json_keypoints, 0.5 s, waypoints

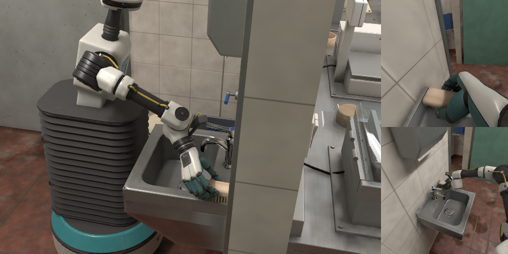R 596 -577 166, 72 1 -69, -2 -100 -3, 43, tips 16 17 124, 21 74 125, 4 75 125, -13 75 122, -27 73 109. Camera 711 -1674 1059, -15 84 -53, 98 20 3
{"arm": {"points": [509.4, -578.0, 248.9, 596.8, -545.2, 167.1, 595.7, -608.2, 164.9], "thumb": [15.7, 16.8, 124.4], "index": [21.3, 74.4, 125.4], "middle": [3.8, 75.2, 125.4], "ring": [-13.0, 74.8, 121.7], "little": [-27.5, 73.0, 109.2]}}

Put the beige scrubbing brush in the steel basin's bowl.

{"arm": {"points": [480.8, -535.7, 267.3, 571.9, -520.6, 186.9, 565.0, -568.2, 184.6], "thumb": [15.7, 38.1, 120.3], "index": [21.1, 63.2, 123.4], "middle": [4.0, 69.0, 124.2], "ring": [-12.7, 72.3, 121.5], "little": [-26.9, 71.7, 109.2]}}
